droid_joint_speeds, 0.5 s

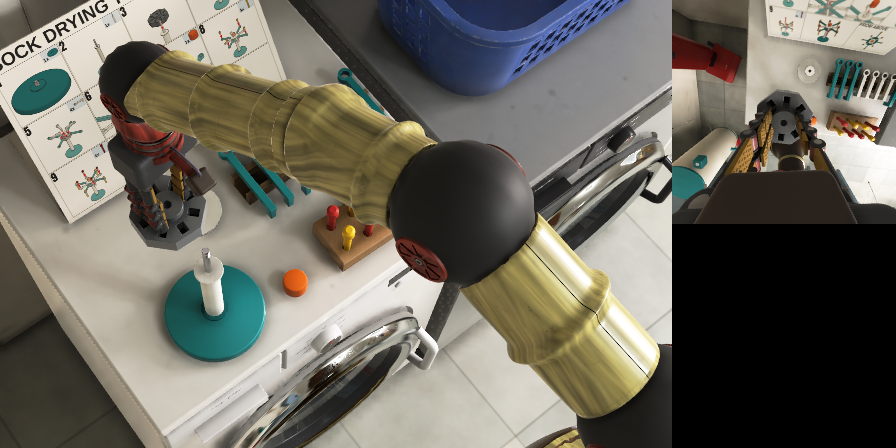R joints 0 30 24 70 0 56 2, 722 -3 303, 0 0 -100, -5 -100 0, 37. Torso joints 410. Base. Camera 253 343 1496, 22 -35 -91, -78 -62 5

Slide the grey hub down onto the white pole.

[0.00, -0.14, 0.06, 0.15, 0.00, -0.08, 0.00, 0.79, 0.000, 0.000, 0.000, 0.000]
